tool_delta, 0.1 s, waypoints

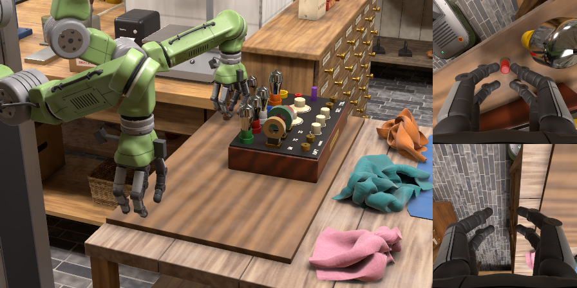R -143 653 1125, 0 100 0, 37 0 93, 40, tips 18 -28 146, 18 28 146, -18 28 146, -18 -28 146. L 39 772 1860, 0 100 0, 78 0 62, 17, tips 19 16 146, 18 -17 146, -18 -16 146, -18 17 146. Base. Camera 821, 0 43 90, 100 0 0

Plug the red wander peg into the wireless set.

R500500500500500500501t500500500i500500500m500500500r500500500 L500500499501501500493t500496500i500504500m500504500r500496500 B500499500
